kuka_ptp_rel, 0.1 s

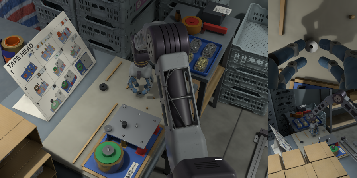R joints 50 42 92 0 45 115, 702 -470 68, 1 -1 -100, -97 -26 -1, 22, tips 18 -19 147, 18 19 147, -18 19 146, -18 -19 147. Torso joints 334. Base. Camera 232 489 1169, 32 -61 -72, -89 -46 0

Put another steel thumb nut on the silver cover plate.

PTP_REL {A1 0.01, A2 0.05, A3 0.15, A4 0.01, A5 -0.21, A6 -0.01}
GRIP(21.3)
